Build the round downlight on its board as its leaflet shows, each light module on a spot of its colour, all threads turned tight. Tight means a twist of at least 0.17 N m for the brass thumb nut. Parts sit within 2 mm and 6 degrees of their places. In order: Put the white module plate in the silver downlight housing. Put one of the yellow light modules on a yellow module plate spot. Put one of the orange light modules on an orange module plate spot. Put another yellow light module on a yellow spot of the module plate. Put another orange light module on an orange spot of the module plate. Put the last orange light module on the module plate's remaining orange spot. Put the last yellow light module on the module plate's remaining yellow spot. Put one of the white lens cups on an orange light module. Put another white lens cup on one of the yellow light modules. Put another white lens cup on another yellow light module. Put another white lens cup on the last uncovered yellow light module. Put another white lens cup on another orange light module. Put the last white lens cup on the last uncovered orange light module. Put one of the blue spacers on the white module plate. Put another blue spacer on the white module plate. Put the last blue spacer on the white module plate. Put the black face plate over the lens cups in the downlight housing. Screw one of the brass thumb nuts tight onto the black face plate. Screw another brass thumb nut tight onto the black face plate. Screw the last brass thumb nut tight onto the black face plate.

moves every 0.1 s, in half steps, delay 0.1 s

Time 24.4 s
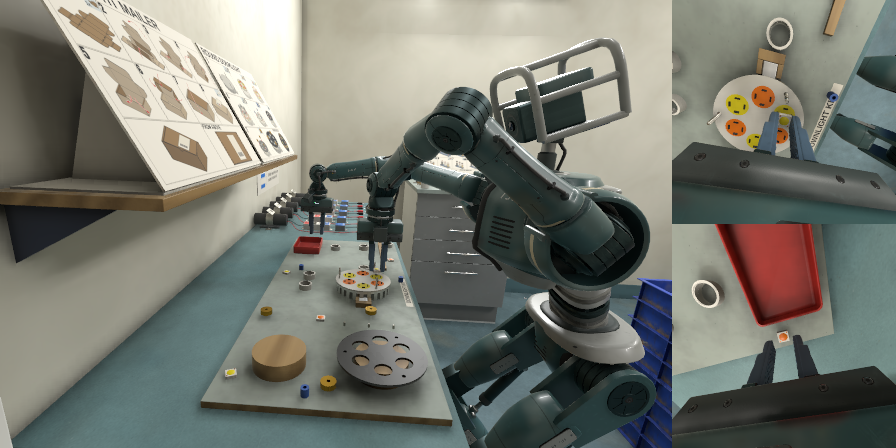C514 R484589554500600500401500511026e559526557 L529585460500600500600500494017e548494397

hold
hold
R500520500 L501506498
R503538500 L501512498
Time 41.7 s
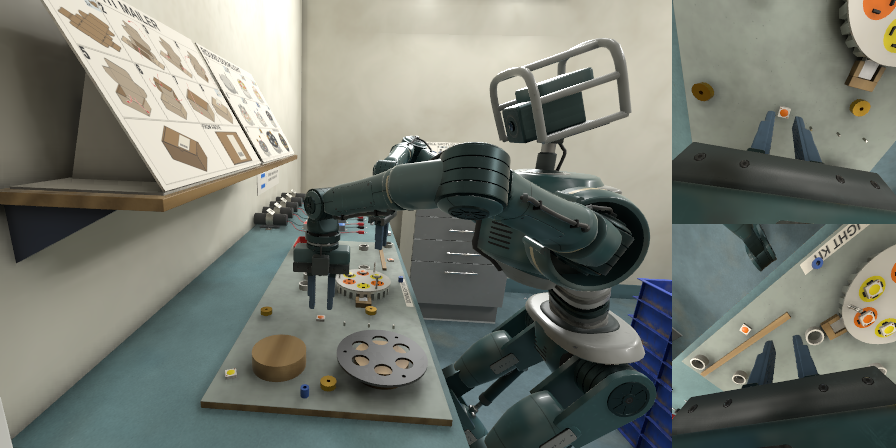C514 R535580493500600506459506409026e564512556 L495588417500600500600500495026e544514363

R527510537497462497500
R527512537497462497500
R525512535496462499500
R525516532496462499500
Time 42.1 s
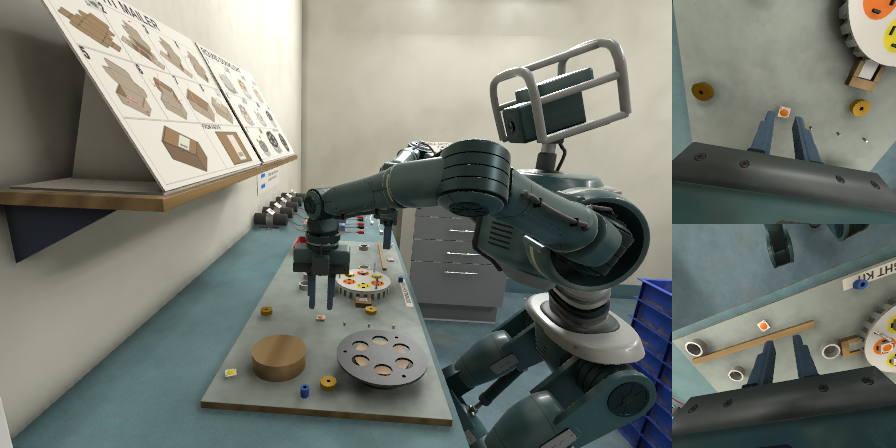C514 R541582501500600503486503401026e572517565 L495588417500600500600500495026e544513363

R523520531497464497500
R523522528498466499500
R514520520497472500500
R508518509497480500500e513508509
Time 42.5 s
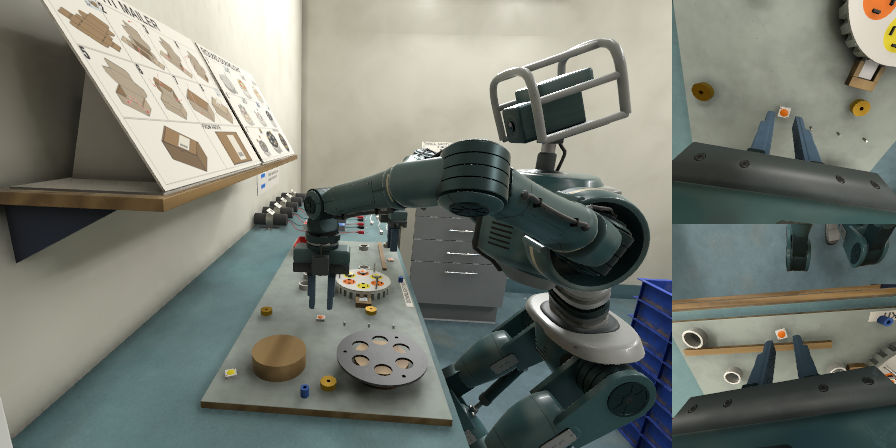C514 R546586507500600501513501401026e579523573 L495588417500600500600500495026e544513363

R503514503500488500500
R502508501
hold
hold
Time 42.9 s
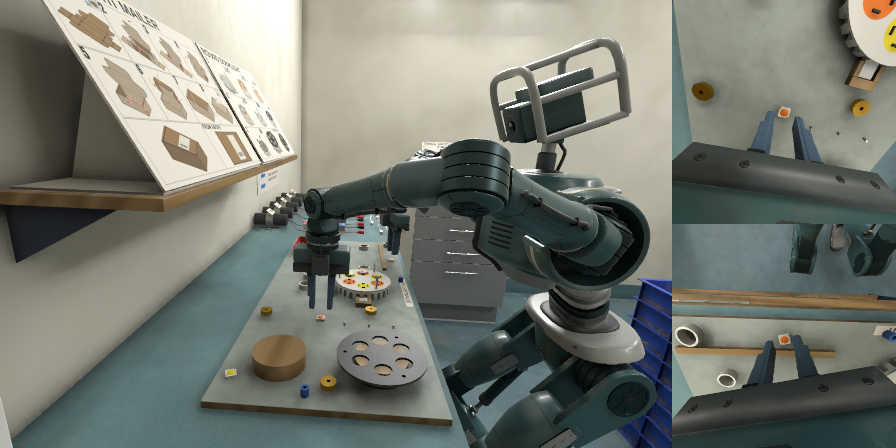C514 R547589508500600500521500402026e581524574 L495588417500600500600500495026e544513363

hold
L500520500500502500500
L500536500500504500500
L500534500
L500520500
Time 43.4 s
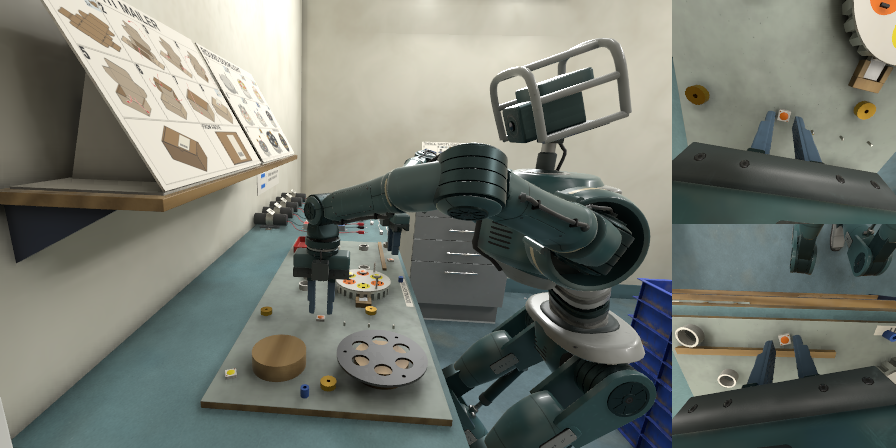C514 R547589508500600500521500402026e581524574 L495592417500600500600500493026e543515363

L500512500
L501510498
hold
L500504500
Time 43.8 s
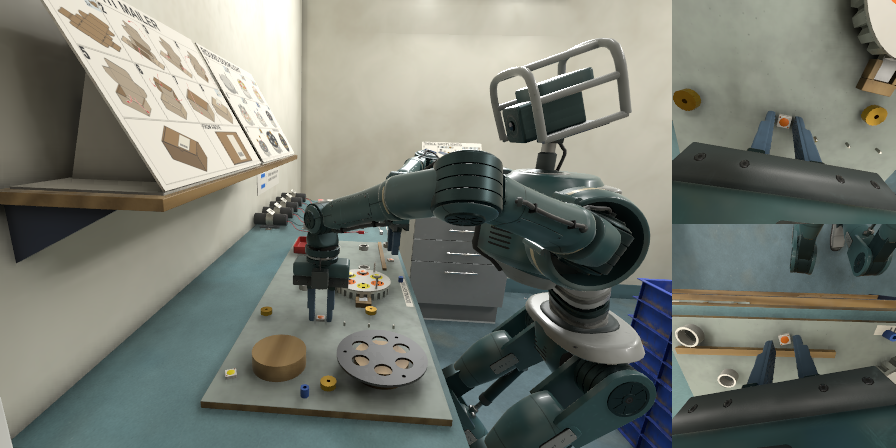C514 R546589508500600500520500402026e581524574 L495595417500600500600500493025e543517363

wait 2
L500500500
L501496498
hold
L500496500
hold
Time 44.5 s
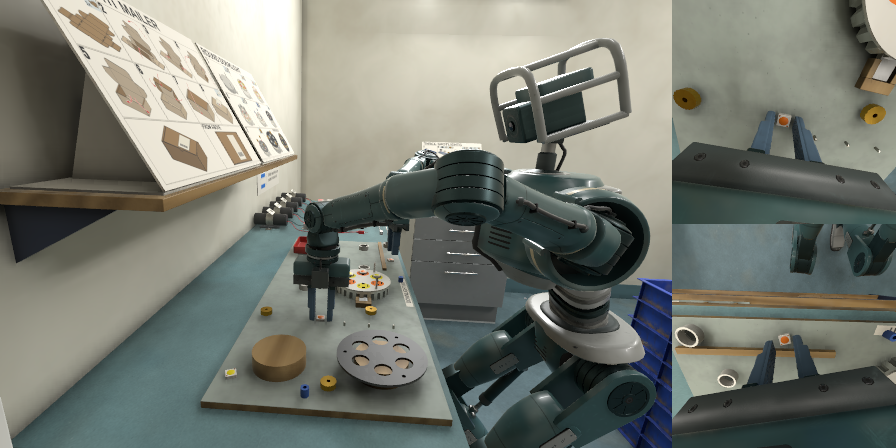C514 R547589508500600500520500402026e581524574 L495595416500600500600500493026e543516363

L500500500500500500484
L500500500
hold
hold
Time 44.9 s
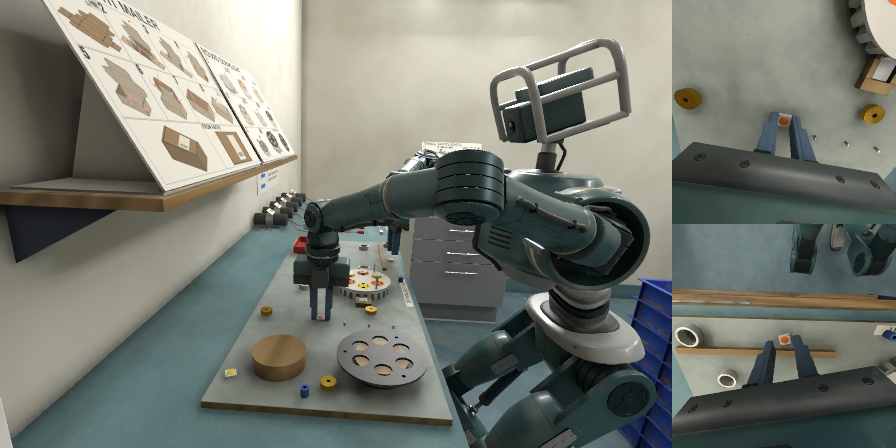C514 R546589508500600500520500402026e581524574 L495595417500600500600500493017e543516363

L500492503
L503478505500500500493
L510466519
L518460540
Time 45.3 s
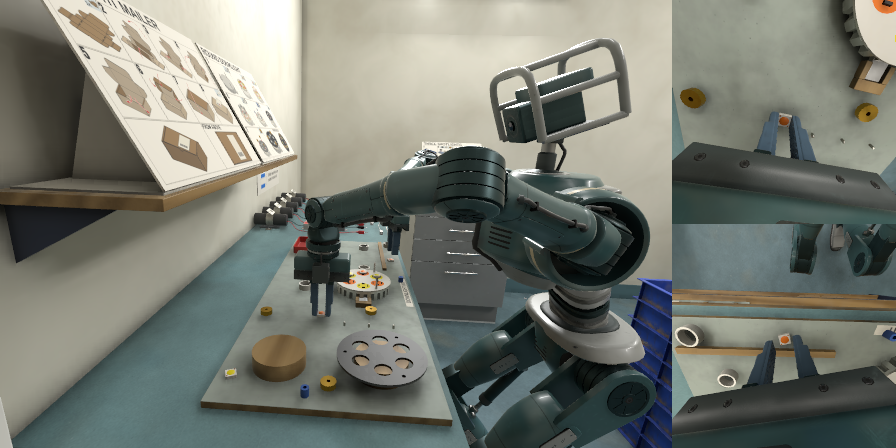C514 R546589508500600500520500402026e581524574 L495592417500600500600500493017e543515363

L528460562
L536464580e496470550
L541472589500498500500
L543482588
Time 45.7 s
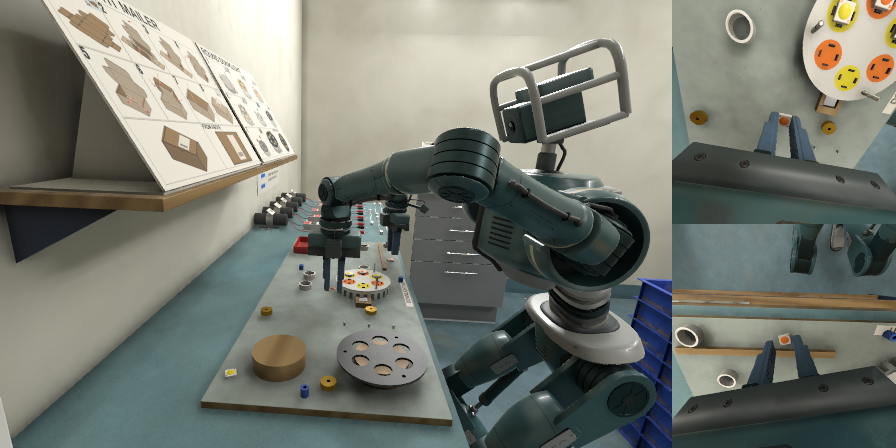C514 R547589508500600500520500402026e581524574 L502583432500600500600500493017e543510370

L539490580
L531498567
L522508548
L513516527
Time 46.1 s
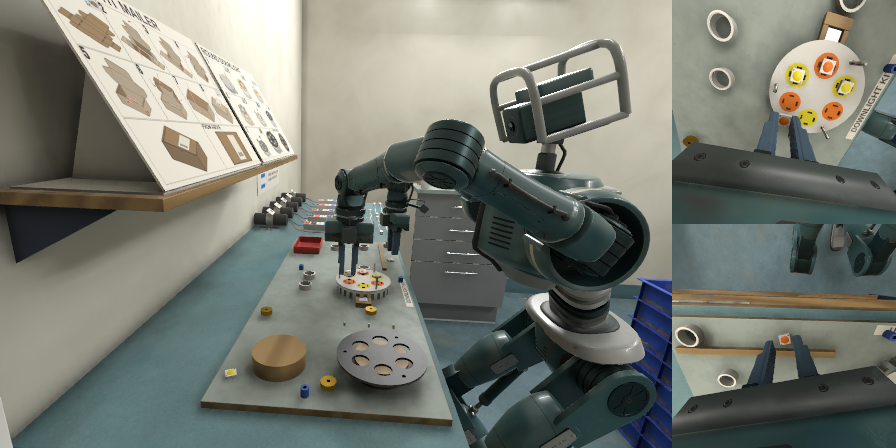C514 R546589508500600500520500402026e581524574 L510582448500600500600500494017e541507382

L505518512
L502512504
L500506500
hold
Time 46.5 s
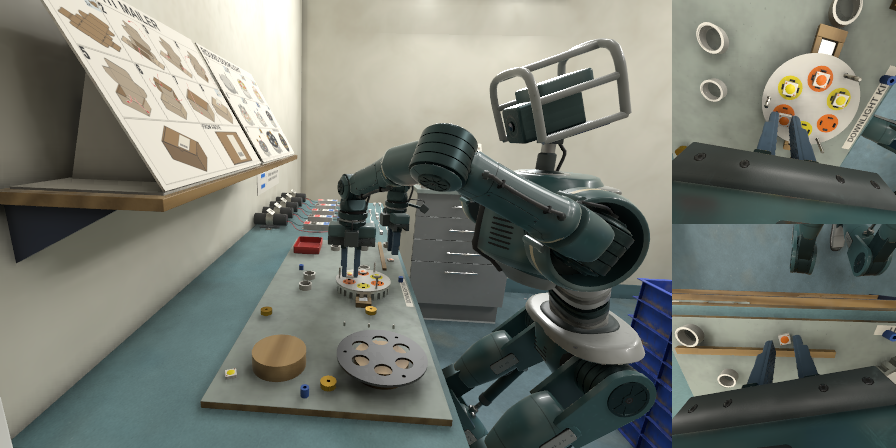C514 R546589508500600500520500402026e581524574 L511585451500600500600500494017e540508385

hold
hold
R500520500498502499500 L499506502
R498538499498504499500 L499510502
R497534500 L499512502
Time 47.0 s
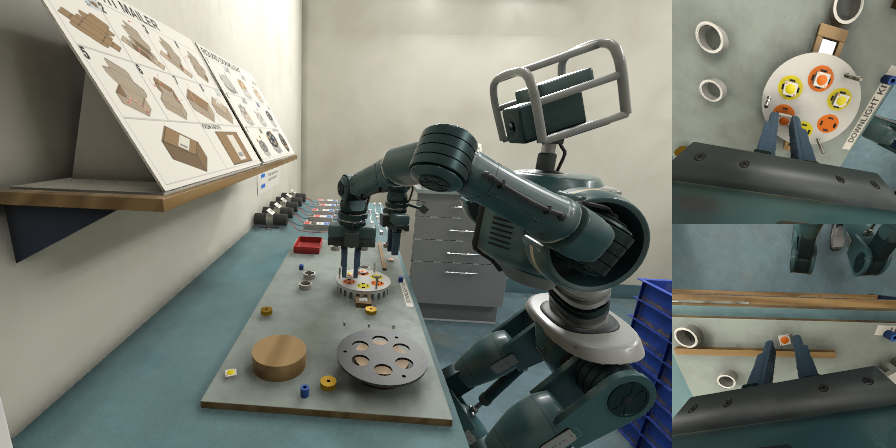C514 R547590508500600500520500402026e581525574 L511585451500600500600500494017e540509385

R500520500 L500510500
R500512500 L500508500
R500508500 L500508500
R500506500
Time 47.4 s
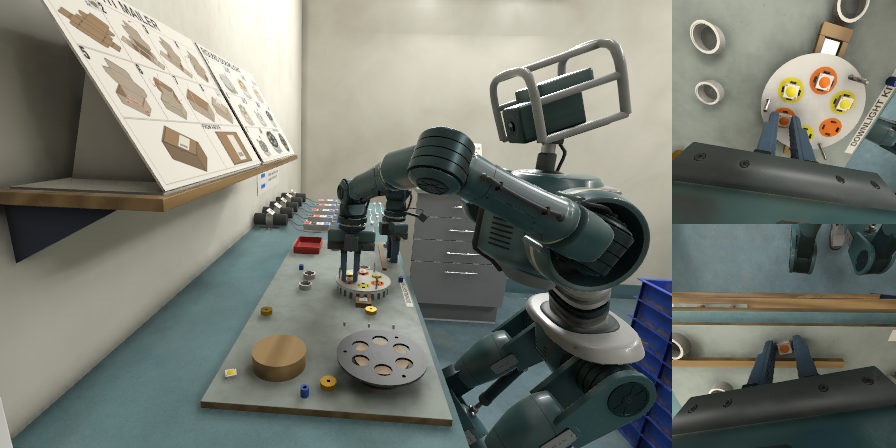C514 R546596508500600500519500402025e580527574 L511588451500600500600500494017e540510385

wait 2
R500500500 L500502500
R500496500500500500500 L500500500
R500494500
hold
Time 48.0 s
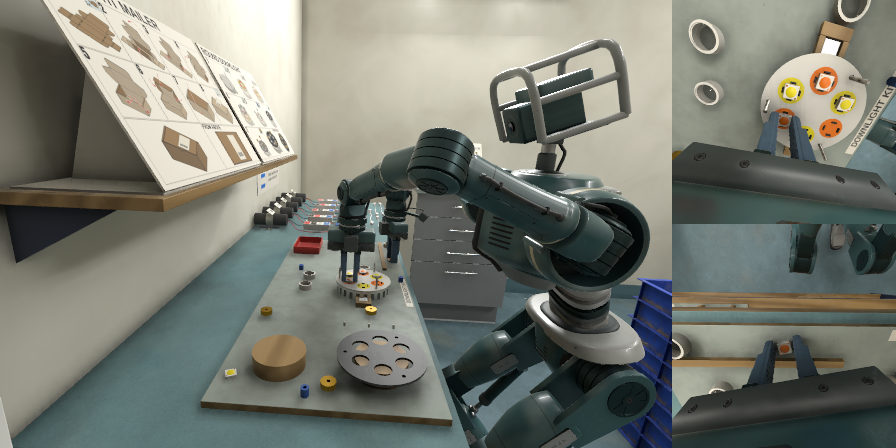C514 R546595508500600500519500402026e580527574 L511588451500600500600500494017e540510385

hold
R500500500500500500484 L500500500500500500510
L500500500500500500506
hold
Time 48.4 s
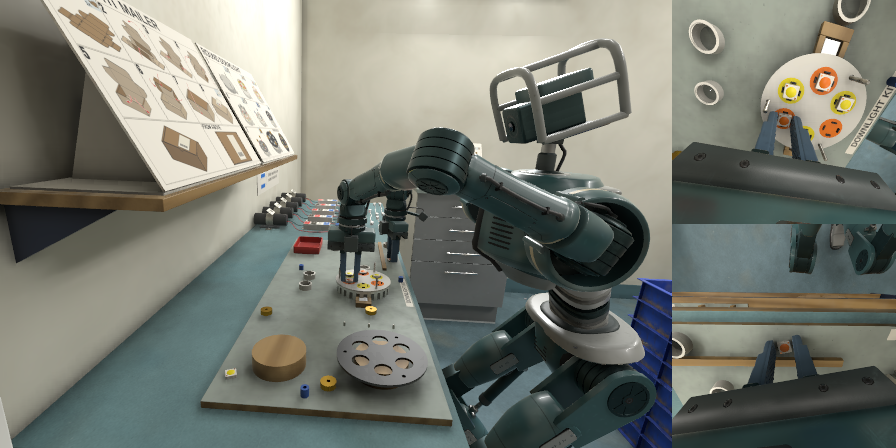C514 R546595508500600500519500402020e580527574 L511588451500600500600500494024e540510385

hold
R498498499 L500496500
R498484499500500500493 L500482500
R498468493500502500500 L498466499e508480499
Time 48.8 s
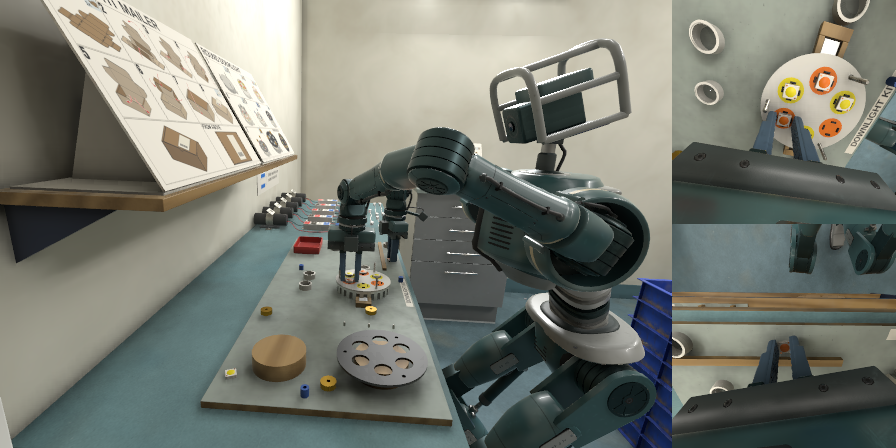C514 R546594508500600500519500402017e580527574 L511587451500600500600500494023e540510385

R492460472500506500500 L497454497
R484458449500508500500e456460462 L495452493500504500500
R478460425500508500500e438454440 L484468473499512502500
R471464408500510500500e429458427 L471484451497520503503
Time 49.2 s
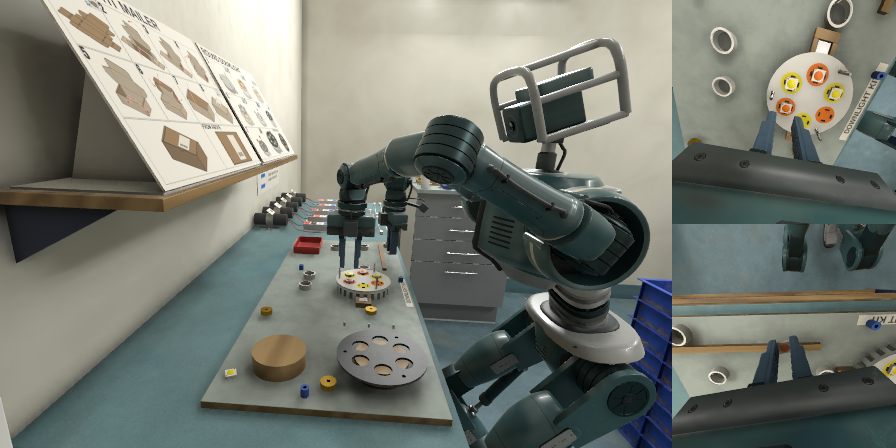C514 R544586500500600500514500401017e575521570 L510578450500600500600500492023e542506384

R471472400500510500500e426466414 L457494431497528503500
R470480397500510500500e433470412 L448498420496534505500
R470486397499512502500e440478408 L445502414496536505500
R468490397499512502500e447484406 L445502412496536505500
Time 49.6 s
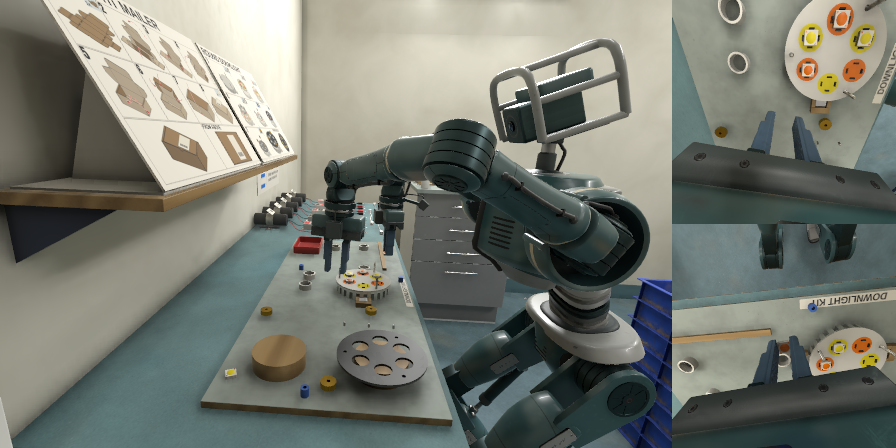C514 R537580475500600501505501400017e557512546 L499576432496600498594503467026e543508372

R469496399499510502500e454490404 L446504410496536505500
R472502404499510502500e461498408 L446506413496536505500
R475510417499510502500e469504420 L446506413496536505500
R480516435500508500500e477510435 L445506414493536505500
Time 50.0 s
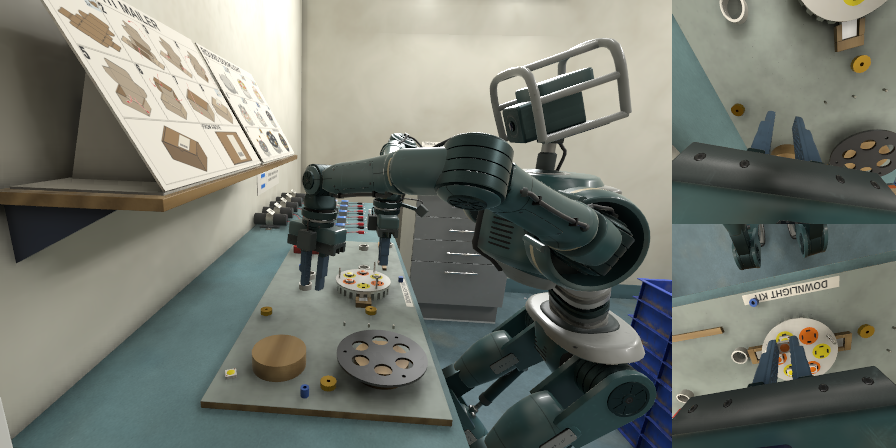C514 R532580456500600501498501400017e549511531 L488577415492600498584505445026e544511364

R487522460e486512461 L446508413493536505500
R493524483497502500500e492512485 L446510413493536505500
R498520496 L446512413493536505500
R500512500 L446514416492536503500
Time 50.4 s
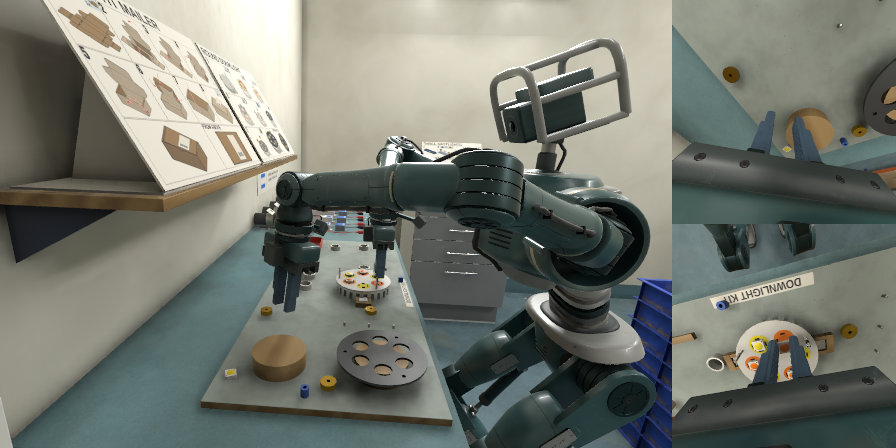C514 R529584449500600500495500400017e546513521 L476579396488599496566505425026e546516358

L448514417492534503500
L449516421495534503500
L457520431495530503500
L467522447495524503500
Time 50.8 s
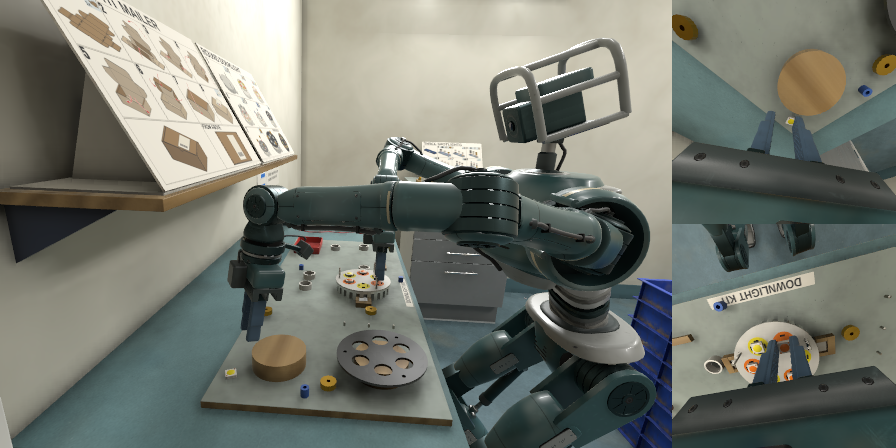C514 R529585449500600499495500400017e545514521 L465583378484599495544502410026e544522356

L478520465495518503500
L486518480496512502500
L494514489497506500500
L497508497
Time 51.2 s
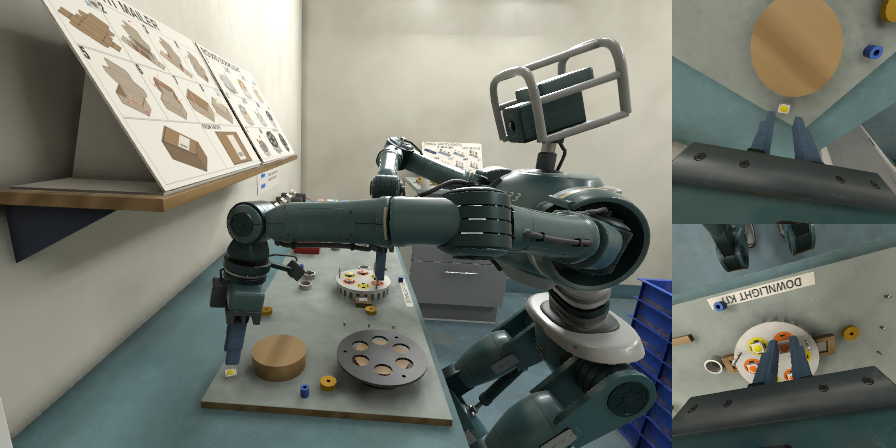C514 R529585449500600500495500400017e545514521 L461587371482598494533500406026e543527356

hold
hold
hold
hold
R502506501 L500520503500498500500
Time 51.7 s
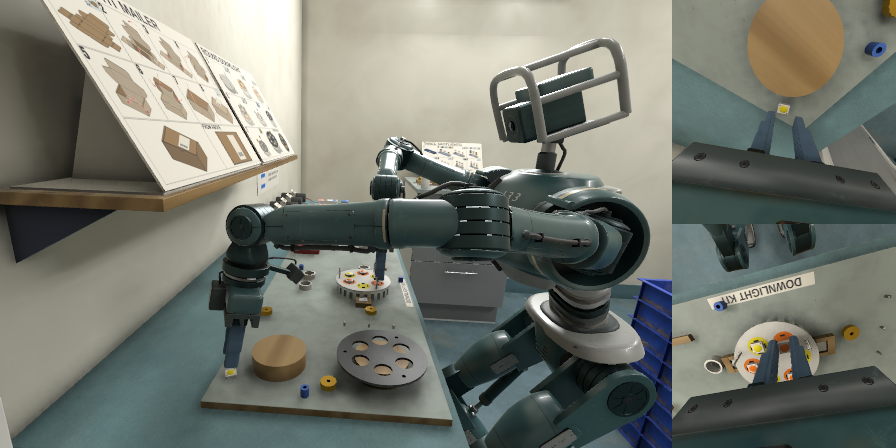C514 R529585449500600500495500400017e545514521 L460588371482598493533500406026e543527356

R502512501 L500538503
R500514500 L499534502500498500500
R500512500 L500518500
R500510500502500501500 L500512500
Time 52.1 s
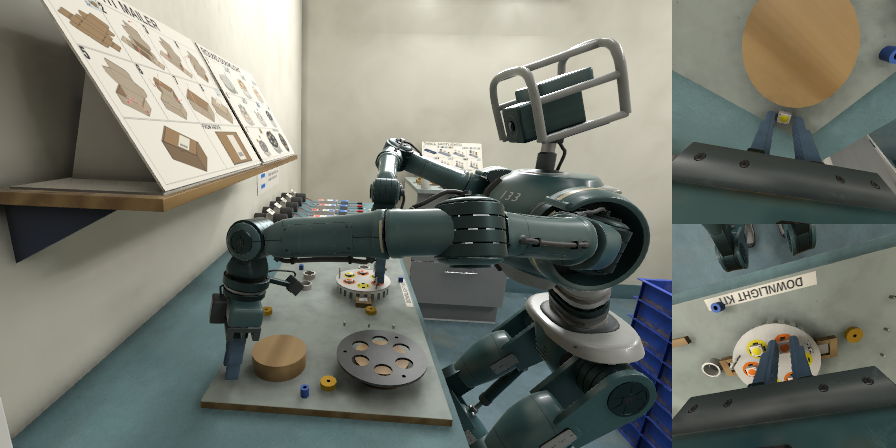C514 R529587449500600499495500400017e545515521 L460594371482598493534500406026e542530357

R500508500 L500510500
hold
L500504500
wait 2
R500502500 L500500500
R500498500 L500496500
hold
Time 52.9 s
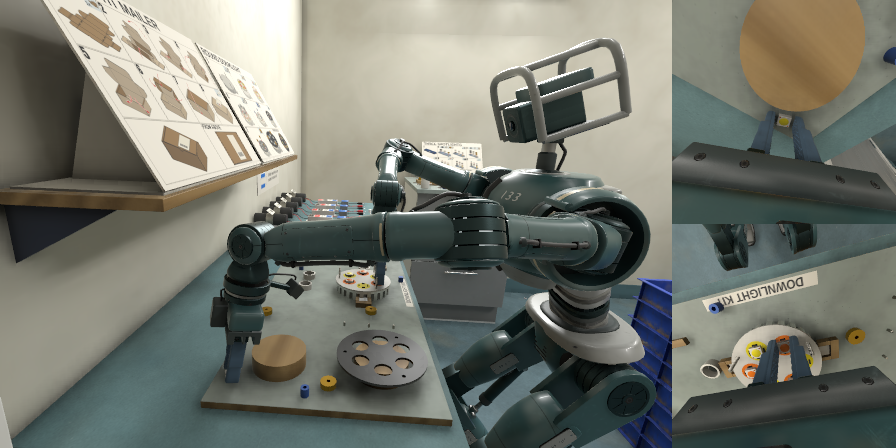C514 R529588449499600500495500400017e545515520 L460595371482598493535500406026e542530356

hold
R500500500500500500510 L500498500500500500484
R500500500500500500506
hold
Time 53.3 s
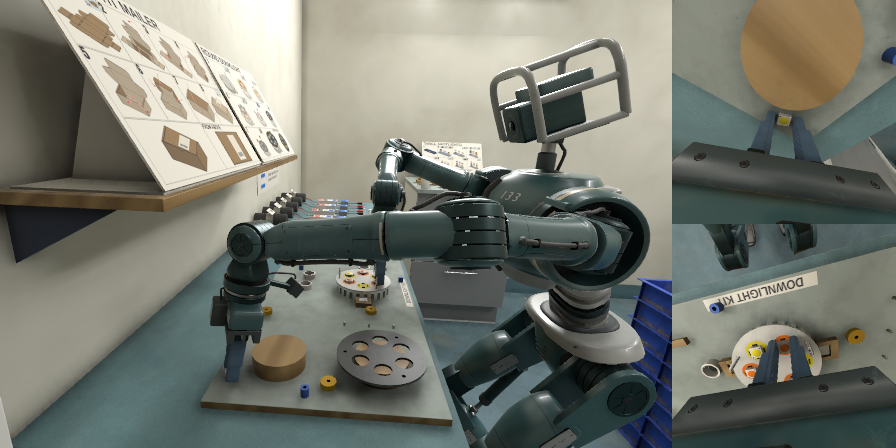C514 R529588449500600500495500400020e545515520 L460594371482598493535500406026e542530356

hold
R500498500 L500498500
R500484500 L500484500500500500493
R499466502 L500468500
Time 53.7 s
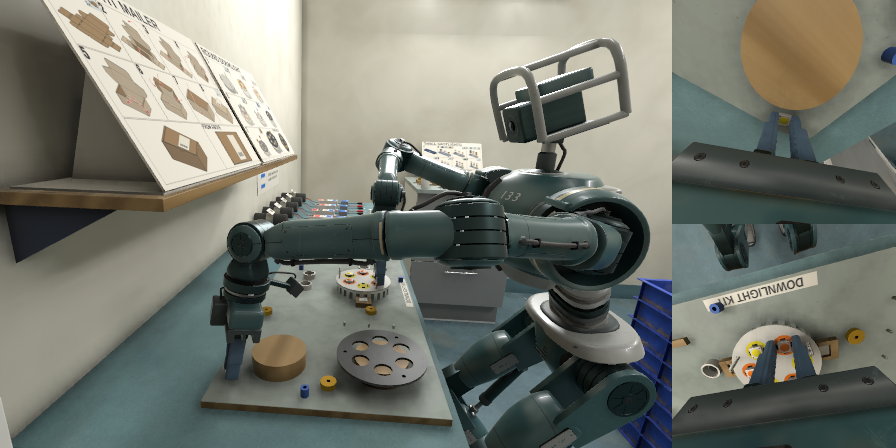C514 R530588449500600500495500400023e545515520 L460594371482598493535500406016e542530356

R499454504 L506460508500494500500
R496452510 L514460518501488498500e507470501
R489468533500502500500 L529466536501480498500
R483484559500502500519 L543472557501474498500
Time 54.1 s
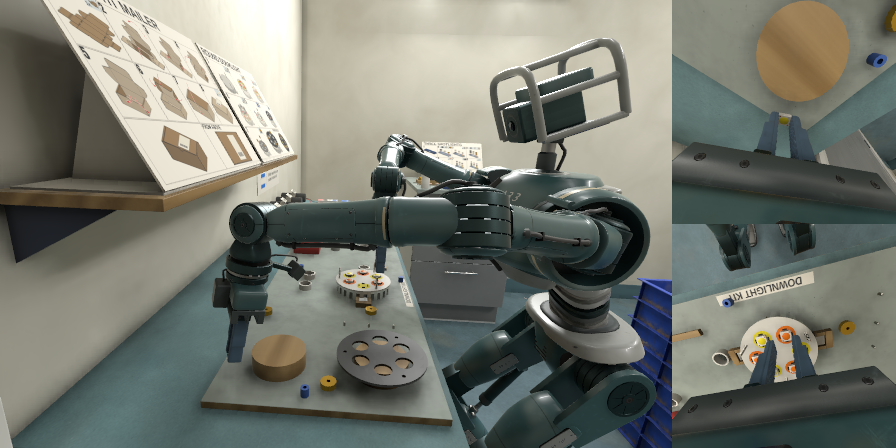C514 R529579450499600500495500400023e547511522 L462586373483598493539500408016e543525356

R474494581500504500500 L556476570501468498500
R469498593501504498500e526506573 L562480578501466498500
R468502600501504498500e529508573 L565484584503464497500
R468504600500504500500e532510570 L567486585503462497500
